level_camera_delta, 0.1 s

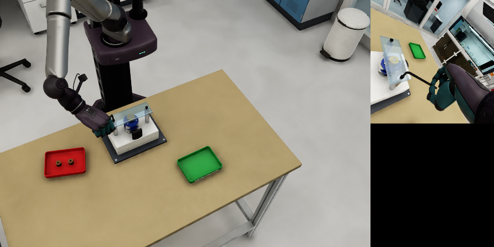R -226 1073 742, 13 98 -11, 93 -16 -32, 0, tips 18 38 106, 19 52 107, 7 45 62, -10 43 56, -22 41 51. Base. Camera 1255, 4 80 60, 100 -5 0

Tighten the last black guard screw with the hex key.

R494500501500509500501t502511495i503488492r500500500l501499501 B500500500
